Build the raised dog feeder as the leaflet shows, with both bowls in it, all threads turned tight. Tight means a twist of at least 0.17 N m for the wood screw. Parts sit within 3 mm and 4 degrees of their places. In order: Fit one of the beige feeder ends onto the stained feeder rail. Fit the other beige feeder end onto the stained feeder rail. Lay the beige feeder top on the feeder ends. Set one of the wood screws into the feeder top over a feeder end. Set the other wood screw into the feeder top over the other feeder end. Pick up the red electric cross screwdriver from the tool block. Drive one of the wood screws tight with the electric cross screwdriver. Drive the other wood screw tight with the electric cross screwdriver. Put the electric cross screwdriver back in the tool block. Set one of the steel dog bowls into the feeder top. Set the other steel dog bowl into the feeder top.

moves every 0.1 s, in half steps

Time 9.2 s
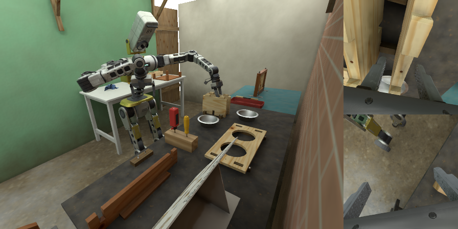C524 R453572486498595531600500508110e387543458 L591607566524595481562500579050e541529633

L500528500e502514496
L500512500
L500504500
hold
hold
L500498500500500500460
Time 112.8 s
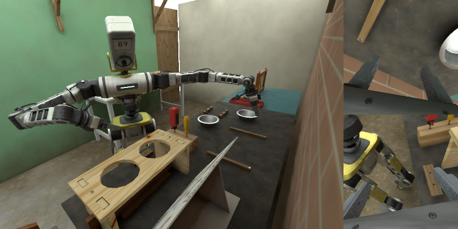C524 R423588422549557566581499441110e330570412 L631609492534594494519500598072e550555533

L533510571500428491500
L526510579500428491500
L518510586503428490500
L511510591505428491500
L504510597505430491500
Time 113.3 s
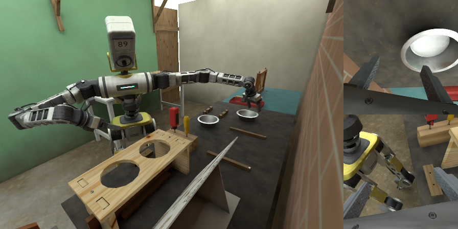C524 R423588422549557566581499441110e330570412 L637612514538590520454499589072e551555531

L496510599504434493500
L491508583503446495500
L491504561504462497500
L495502531503480499500
hold
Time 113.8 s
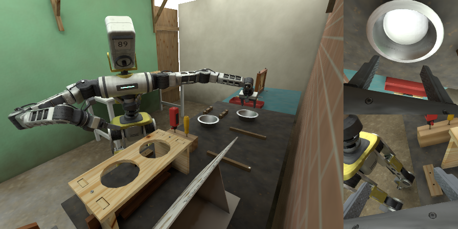C524 R423588422549557566581499441110e330570412 L636614533529588537421500562072e551555531

hold
L500518500
L502538501
L504560500500502500500
L503572499
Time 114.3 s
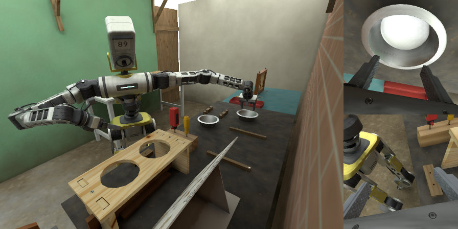C524 R423588422549557566581499441110e330570412 L636621533529588537421500562072e552556528

L502564501
L500548500
L500526500
L500512500500500500521
hold
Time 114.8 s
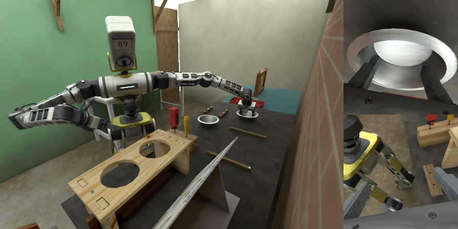C524 R423588422549557566581499441110e330570412 L636632533529588537422500562079e553559523

hold
hold
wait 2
L500480496500502500500
L496462487500504500500
L488448462500508500500
